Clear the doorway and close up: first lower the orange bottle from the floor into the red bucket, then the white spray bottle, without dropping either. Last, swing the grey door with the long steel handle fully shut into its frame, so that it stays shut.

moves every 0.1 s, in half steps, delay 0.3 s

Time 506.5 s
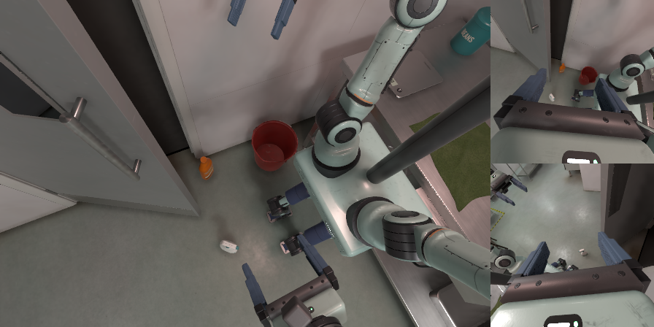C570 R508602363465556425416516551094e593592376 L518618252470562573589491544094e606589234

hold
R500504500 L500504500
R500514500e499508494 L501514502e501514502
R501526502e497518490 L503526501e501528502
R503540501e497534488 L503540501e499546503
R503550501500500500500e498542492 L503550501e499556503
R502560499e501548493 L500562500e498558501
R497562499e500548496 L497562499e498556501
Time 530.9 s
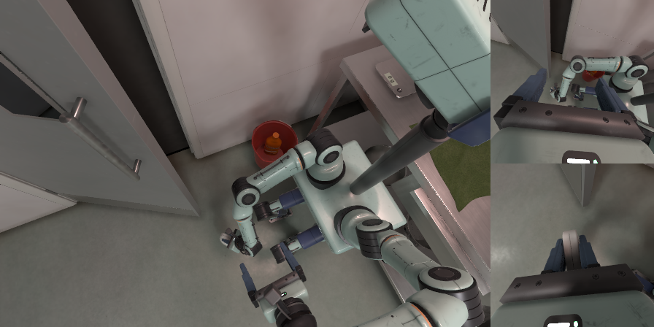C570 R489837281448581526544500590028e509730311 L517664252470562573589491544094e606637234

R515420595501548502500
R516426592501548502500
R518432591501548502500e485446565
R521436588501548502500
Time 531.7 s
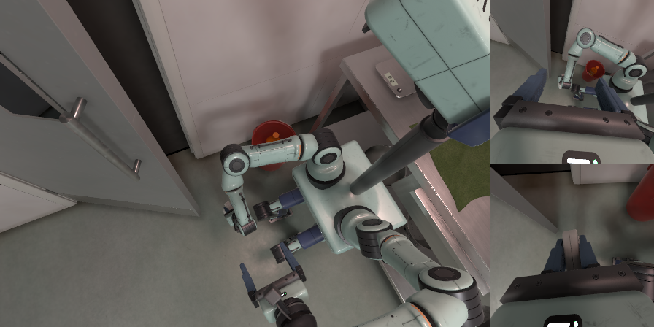C570 R493809314469581549584500554028e499706333 L517664252470562573589491544094e606637234

R533452582502546499500
R535454581503546501500e510456566
R539456579503548501500e514456569
R540458578501546502500e519454566
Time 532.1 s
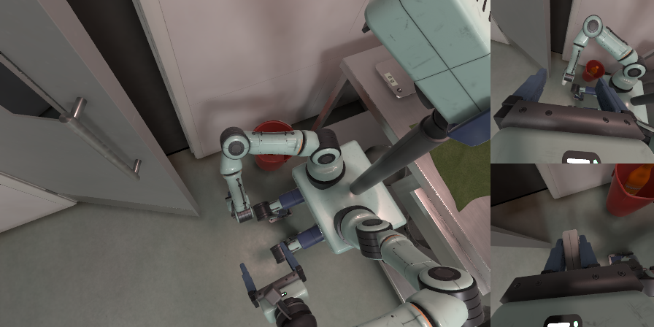C570 R498801328483581556596500529028e499696344 L518664252470562573589491544094e606637234

R543460579500546500500e524450564
R545462578502546499500e527450560
R549462576502546499500e532448556
R550466576503546501500
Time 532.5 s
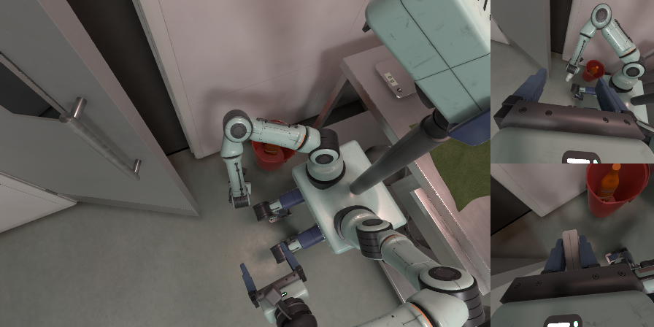C570 R505794342499581558600500501028e501688356 L518664252470562573589491544094e606637234

R555466576501546502500
R556468577503546501500
R560470577502546499500
R562472577502546499500
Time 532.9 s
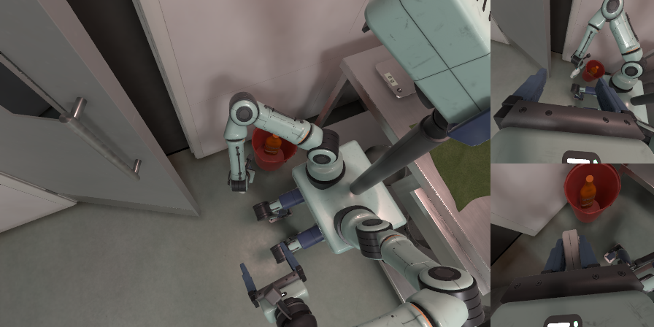C570 R513788356516581556597500474028e507679366 L518664252470562573589491544094e606637234

R566474577502546499500
R569476578503546501500
R574480579502546499500
R580482581502546499500
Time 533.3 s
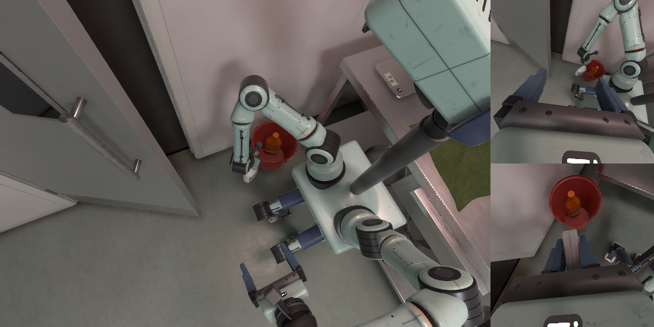C570 R524783369530581550586500448028e515670375 L518664252470562573589491544094e606637234

R587486582502546499500e553468536
R592488584504546500500
R597494584504544500500
R598498586504542498500
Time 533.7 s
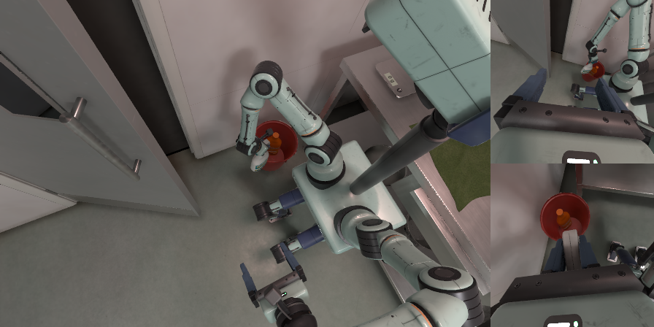C570 R536780383543581539568499427028e524662381 L518664252470562573589491544094e606637234

R591504582502536499500
R582506576502530499500
R558508560502520499500
R540506545502514499500
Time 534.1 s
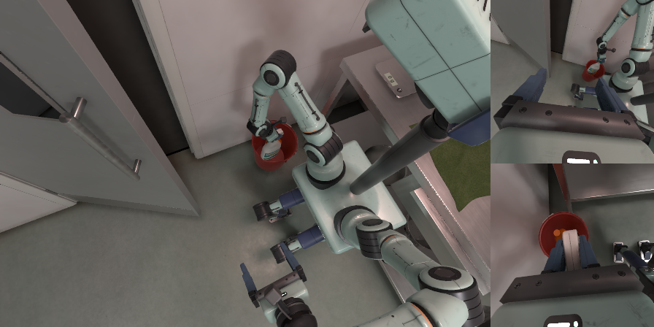C570 R553780397552581527546501411028e532658387 L518664252470562573589491544094e606637234

R519504524
hold
R501498502500500500500
hold
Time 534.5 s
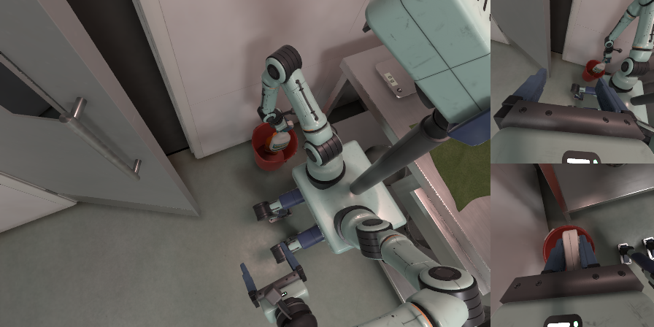C570 R565782408556581520532501405028e536660393 L518664252470562573589491544094e606637234

R500496500
hold
R497498499
R499516498498500501500
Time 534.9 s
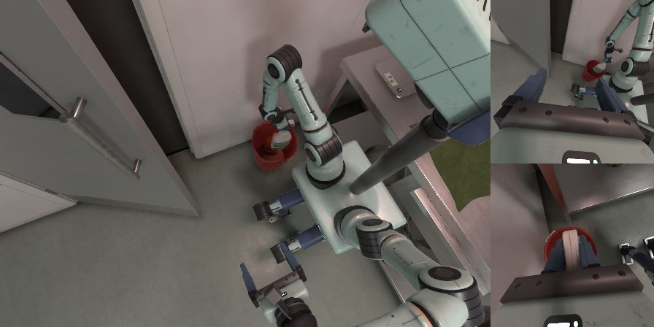C570 R566782410556581519531501405028e537660394 L518664252470562573589491544094e606637234

R499542498
R499576498e475578545
R497600499e468606553
R499618498e466624552
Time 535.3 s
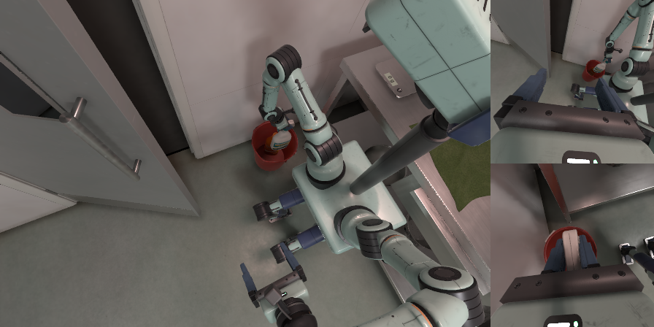C570 R566784410556581519531501405028e536661394 L518664252470562573589491544094e606637234

R499624498e468632544
R501628497e473636536
R499628498e480632528
R499628498e487632520
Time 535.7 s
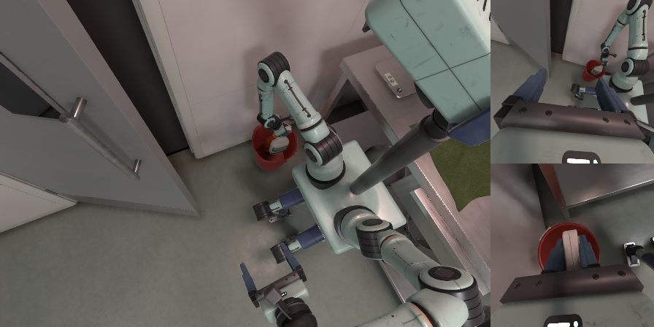C570 R566802410556581519531501405028e531677403 L518664252470562573589491544094e606637234

R499626498e495632512 Le498500501
R498626496e500630504
R498624496e505628497
R499612498e510614493
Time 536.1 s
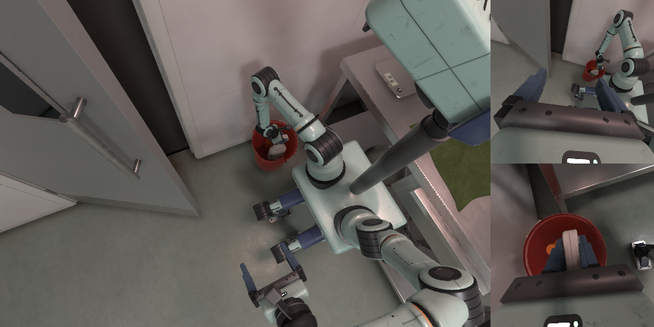C570 R566825410556581519531501405028e527700408 L518664252470562573589491544094e606637234

R497596499e513598491
R497570499
R497548499
R497524499500500500500
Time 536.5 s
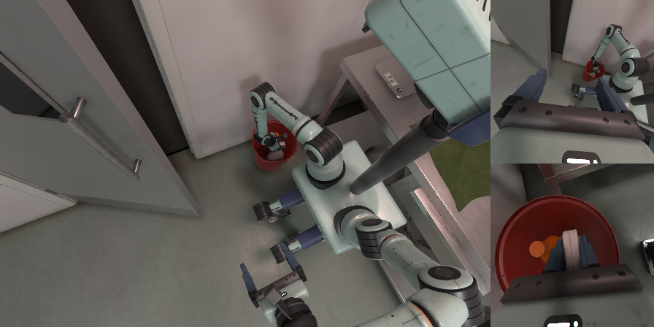C570 R566847410556581518531500405028e527723408 L518664252470562573589491544094e606637234

hold
hold
hold
hold
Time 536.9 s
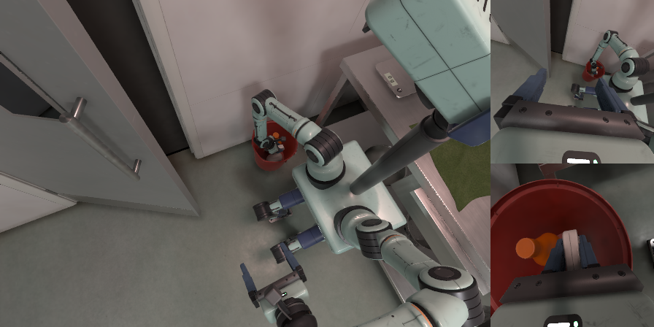C570 R566855410556581518531500405028e529733407 L518664252470562573589491544094e606637234

R500496500500500500500
hold
hold
hold
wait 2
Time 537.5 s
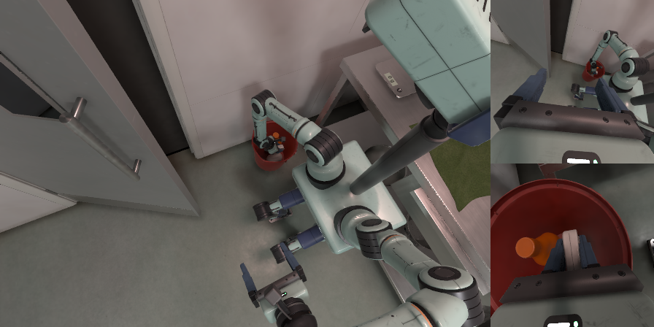C570 R566855410556581518531500405028e529733407 L518664252470562573589491544094e606637234

hold
hold
R500500500500500500524
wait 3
R497496499
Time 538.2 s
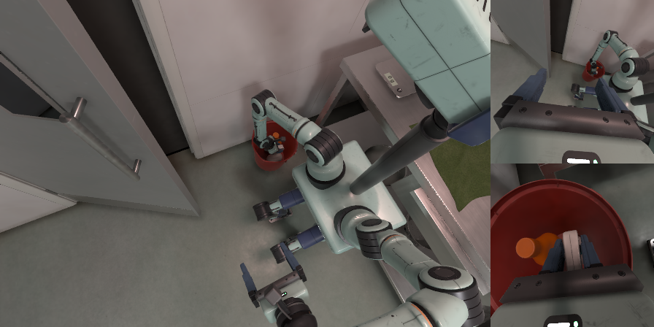C570 R566855410556581518531500405049e529733407 L518664252470562573589491544094e606637234

R494482496
R487462491
R474434479
R462412467500498500500
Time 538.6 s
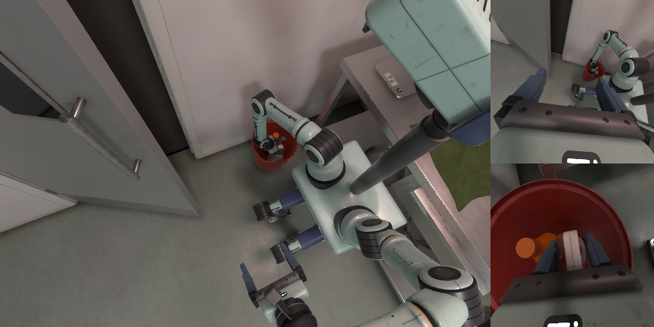C570 R566855410556581518531500405052e529733407 L518664252470562573589491544094e606637234

R449398454501494497500e458404478
R441396444502488495500e458408469
R438398437503482492500
R435400431503476492500
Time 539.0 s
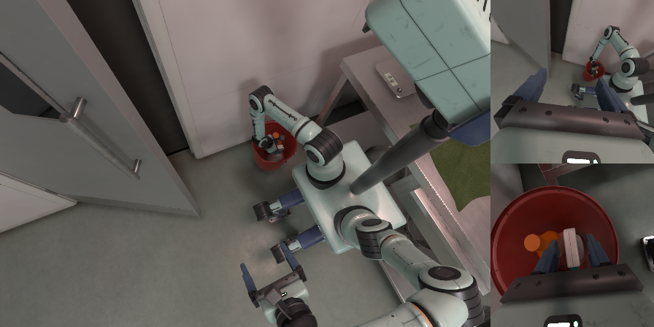C570 R562845407556581518531500405052e525724406 L518664252470562573589491544094e606637234

R434404428504474489500
R431406427505472488500
R429410423507470488500
R428412422507466488500e464450426
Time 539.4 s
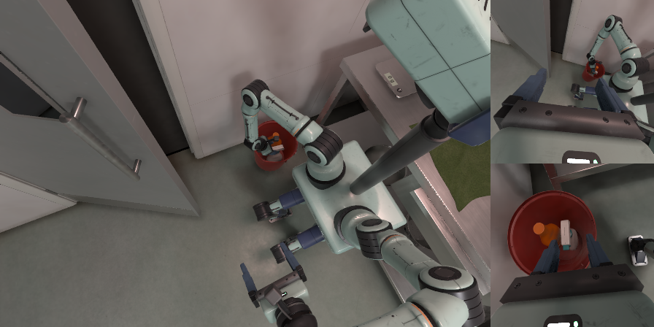C570 R551827397556579525540500408052e517708399 L518664252470562573589491544094e606637234

R430414421507464488500e469456428
R429414419509462487500
R427414420510462488500
R425416419512460488503
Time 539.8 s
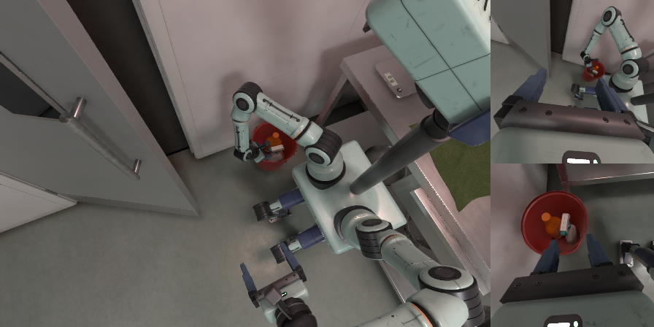C570 R539812384556574537555501417052e510697387 L518664252470562573589491544094e606637234

R425416419513460489500
R425416419514460489500
R424414417513458491500e488482421
R425414419515458490500
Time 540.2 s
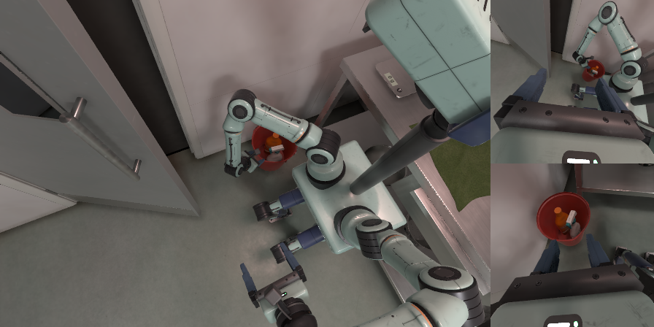C570 R526797371550568553573500431055e505690374 L518664252470562573589491544094e606637234

R426416418516458492500
R424416417516458492503
R424416417517456494500
R422414418517456494500e509476409
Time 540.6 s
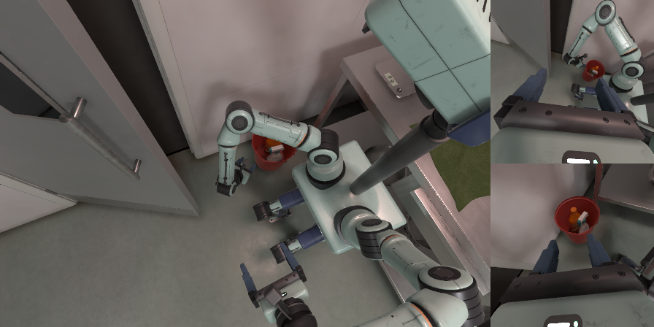C570 R513782357539561569587500451055e503687360 L518664252470562573589491544094e606637234

R423412420516458497500e521462396
R422412418517458498500e531454391
R422410418515460499500e539454394
R422410418516460501500e545460400
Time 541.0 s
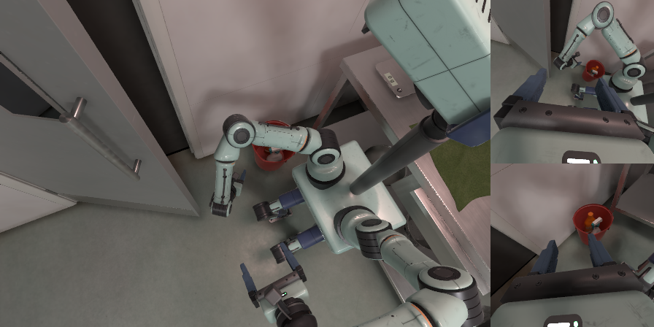C570 R500767343521552583597500475058e502684345 L518664252470562573589491544094e606637234

R421408421516462501500e550462407
R421408421516462501500e551468413
R419408421514462502500e554472418
R420408423512464503500e552478424
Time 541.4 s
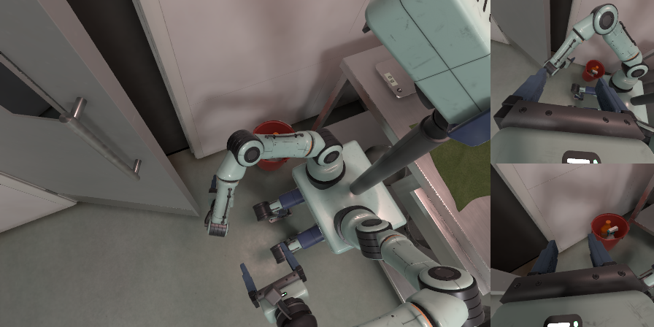C570 R486752329501544590600500499058e508676327 L518664252470562573589491544094e606637234

R419408426513466505500e553484430
R416404428513468505500e547492437
R415404430511470504500e534504448
R413406436509472505500
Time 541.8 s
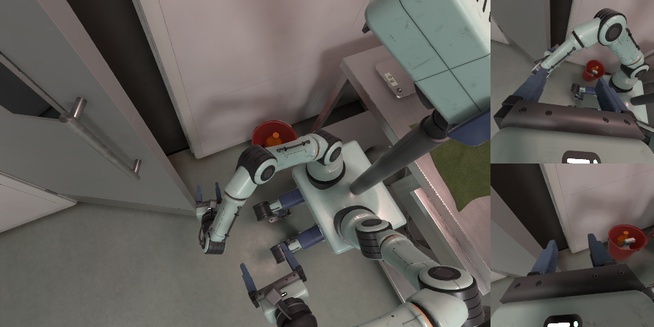C570 R472736315481536591598500521058e517671312 L518664252470562573589491544094e606637234

R416414443509476505500
R422424454508480503500
R437442466505486502500
R455460480504490503500
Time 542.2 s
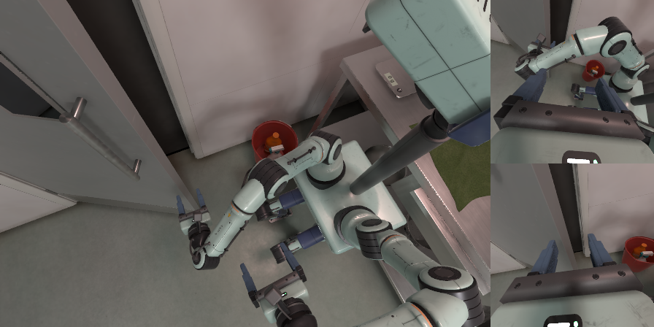C570 R458720303464529589593500538058e523671303 L518664252470562573589491544094e606637234

R475480490
hold
hold
R498500501
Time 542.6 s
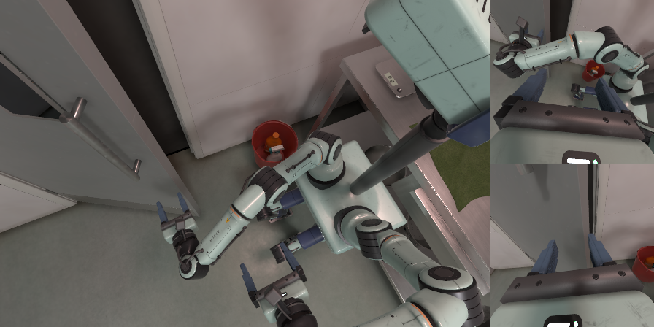C570 R446708297455526586589500546058e523677299 L518664252470562573589491544094e606637234

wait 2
R500500500
R500494500e502494499 L500494500e500492500
R500484500e503484496 L500484500e501482502
R500470500e506472495 L500470500e501468502
R502460499e506462495 L500458500e501456502
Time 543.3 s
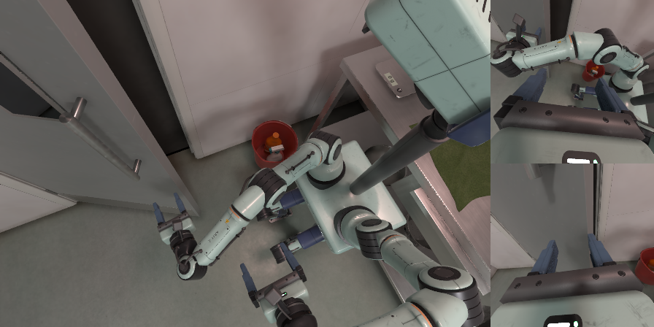C570 R445707296454525585588500547058e523677299 L518664252470562573589491544094e606637234

R502448499e506452495 L500448500e501448502
R500440500e506448495 L500440500e501444502
R499436498e506446495 L500438500e498446501
R499442498e505448496 L500442500e500448500
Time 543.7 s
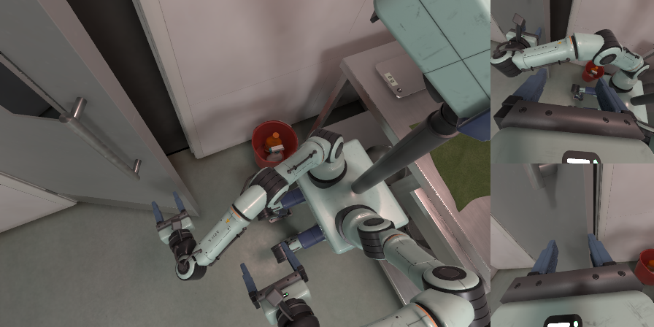C570 R445703296454525585588500547058e524673298 L518660252470562573589491544094e606633235

R499446498e503450496 L500446500e500448500
R498450501e501450497 L498450501e500448500
R498450501e501448497 L497448499e498448501
R498448501e501446497 L497448499e498448501
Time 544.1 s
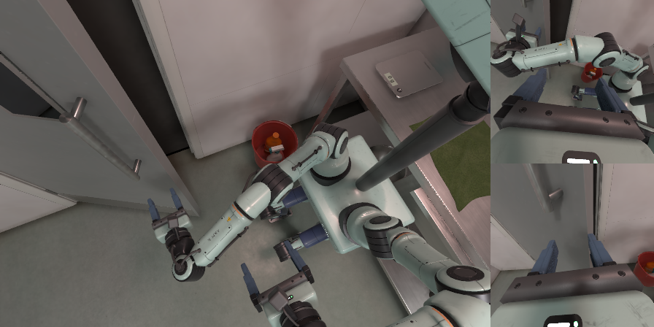C570 R445692296454525585588501547058e525664297 L518649252470562573589491544094e605624235

R500450500e501444497 L499448498e500448500
R500448500e501442497 L500448500e500448500
R500446500e499442498 L500446500e500448500
R497446499e499440498 L500448500e500448500
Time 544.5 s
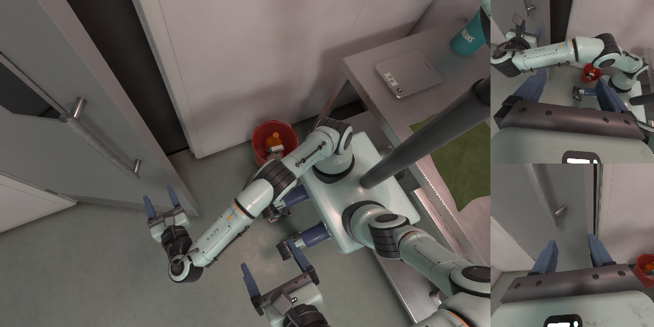C570 R445683296454525585588500547058e525655297 L518640252470562573589491544094e605615235

R497446499e496438497 L499448498e499448498
R499446498e498436496 L497446499e499446498
R499446498e496432497 L497446499e499444498
R499444498e496428497 L497444499e502442499
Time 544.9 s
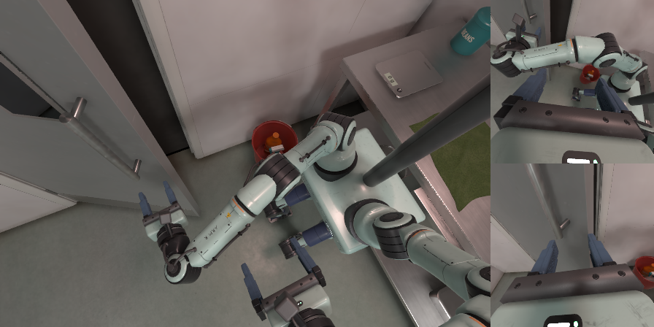C570 R445674296454525585588500547058e525645296 L518631252470562573589491544094e605606235

R497444499e496424495 L500444500e502440499
R497446499e496420495 L500446500e502438499
R498446501e493416495 L500446500e502436499
R500446500e491412495 L498446501e502436499
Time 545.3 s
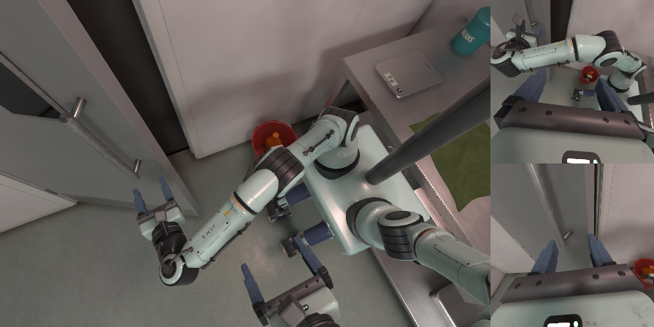C570 R444664296454525585588500547058e524634296 L517622252470562573589491544094e605596235

R500450500e490410494 L498450501e504436498
R502462499e487412491 L500462500e504438500
R503476501e489430492 L502476499e504452500
R504490503e495458494 L502490499e504472500
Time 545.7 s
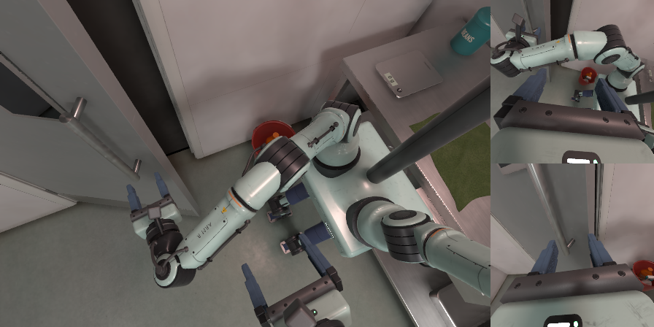C570 R444655296454525585588500547058e523619295 L517612252470561573589491544094e605585234

R505502502 L503498501
R506500504
hold
hold
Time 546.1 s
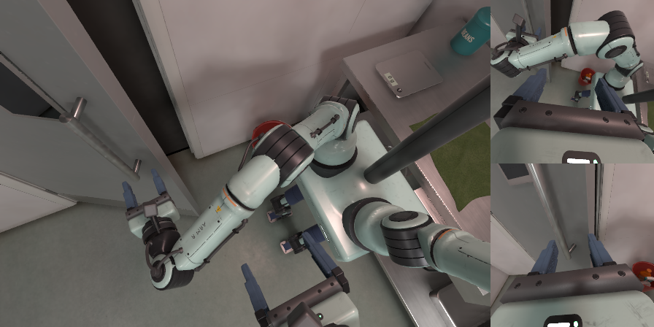C570 R444650296454525585588500547058e522606294 L517607252470561573589491544094e606576234

hold
R476502505
R456506515
R433510526499500498500
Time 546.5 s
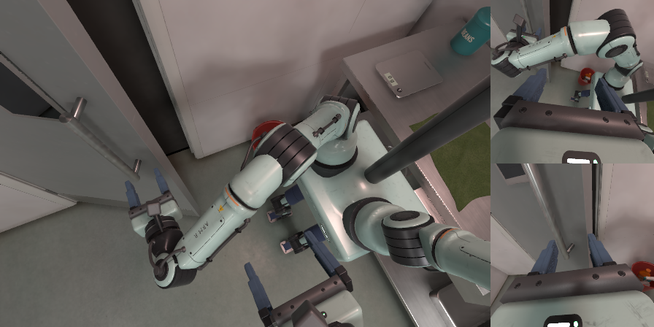C570 R445650296454525585588500547058e522606294 L518607253470562573589491544094e606576234

R420514532
R426516540
R442516546
R460514546
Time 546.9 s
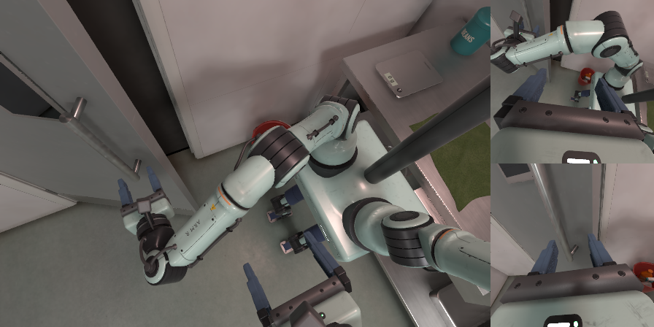C570 R439651298454525585588500547058e519609294 L518607252470562573589491544094e606576234

R472510543
R483506528
hold
hold
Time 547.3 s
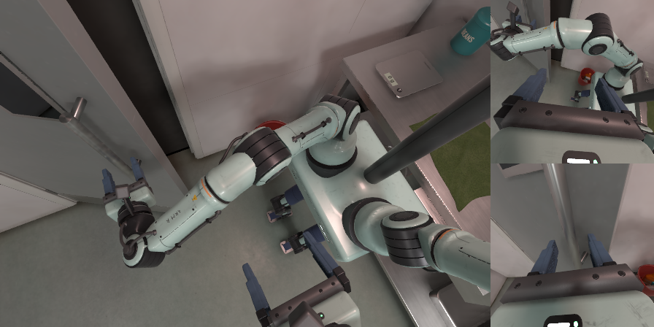C570 R428654306455526585588500547058e513614297 L518607252470562573589491544094e606576234

R500500500500500500460
R500500500500500500460
R500500500500500500460
R500500500500500500475 L500500500
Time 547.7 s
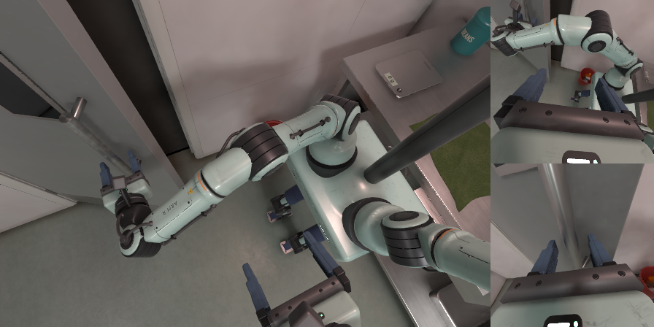C570 R426655309454526585588500547058e512614298 L518607252470562573589491544094e606576234

hold
hold
hold
hold
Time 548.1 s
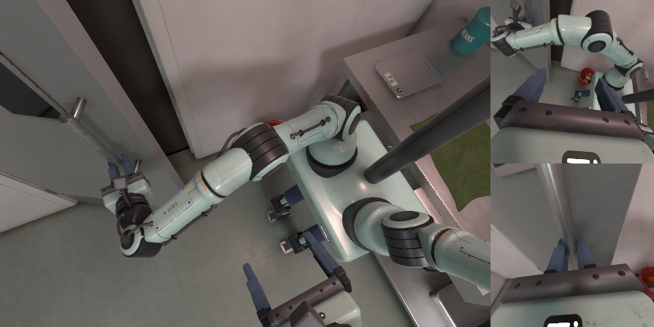C570 R426655309454525585588500547021e512614298 L518607252470562573589491544094e606576234

R499500507500498500500
R500500522500496500500
R504498545500494500500
R505498569500490500500
R506498590500488500500
R506498608500488500500
R505498620499486498500
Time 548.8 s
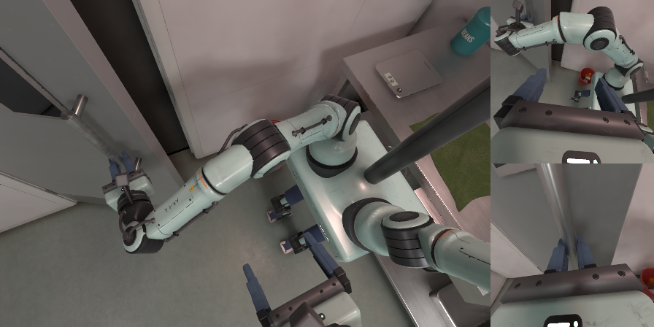C570 R427655312453525584587500549021e513611300 L518607252470561573589491544094e606576234

R502498628499486498500
R499498630499486498500
R494498630500486500500
R492498629500486500500
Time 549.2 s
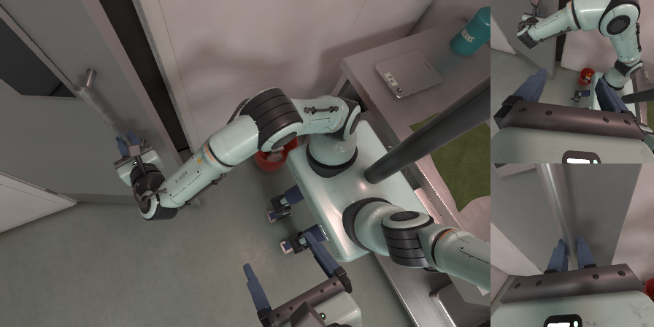C570 R428655328445525580583500556021e516599310 L518607252470561573589491544094e606576234

R487498629500486500500
R485498628500486500500
R481498625500486500500
R477498625500486500500
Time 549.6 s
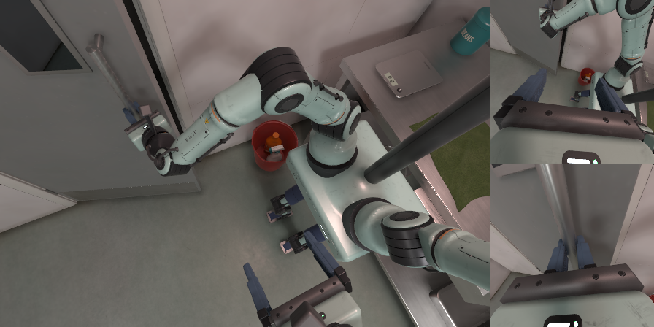C570 R428655350438526574576500565021e519591323 L518607252470562573589491544094e606576234

R475498621500486500500
R473498613500488500500
R474498602500490500500
R477498585500492500500
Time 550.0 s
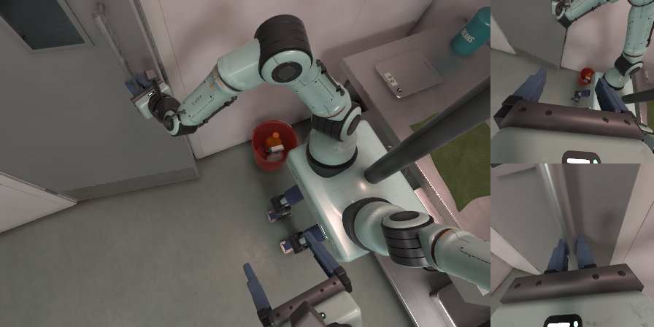C570 R426655371430526567569500573021e520587336 L518607252470562573589491544094e606576234

R480498568500494500500
R483498553500496500500
R489498541500498500500
R492498533500498500500
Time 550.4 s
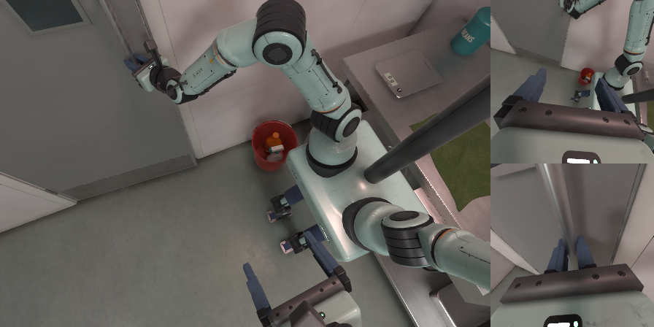C570 R421655390424526560562500578021e519588346 L518607253470562573589491544094e606576234

R493498526
R497498517500500500500
R501498506
hold
